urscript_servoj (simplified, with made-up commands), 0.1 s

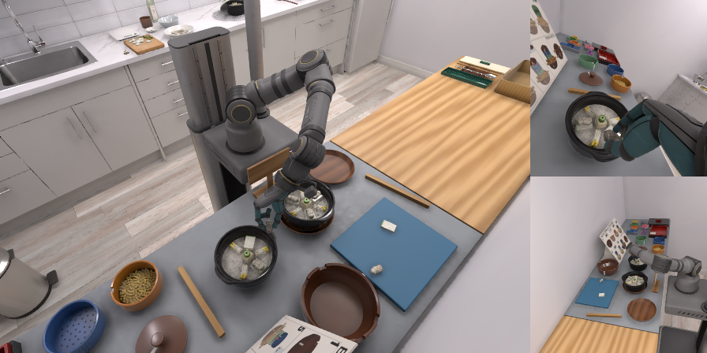R joints -56 62 -87 113 28 52 95, 431 -181 131, 29 -19 -94, -56 -83 -1, 7, tips 12 25 104, 13 54 105, 6 37 59. Torso joints 569. Base. Camera 748 -409 727, -56 40 -72, 62 79 -5
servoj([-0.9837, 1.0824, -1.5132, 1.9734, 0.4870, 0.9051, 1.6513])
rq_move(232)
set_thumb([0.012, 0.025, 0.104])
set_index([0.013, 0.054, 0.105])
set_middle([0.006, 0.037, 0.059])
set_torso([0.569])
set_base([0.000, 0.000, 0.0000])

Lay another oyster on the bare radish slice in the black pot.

servoj([-0.8620, 1.1336, -1.4812, 1.9579, 0.5065, 0.9417, 1.7238])
rq_move(255)
set_thumb([0.013, 0.029, 0.103])
set_index([0.013, 0.050, 0.104])
set_middle([0.006, 0.037, 0.058])
set_base([0.000, 0.000, -0.0002])
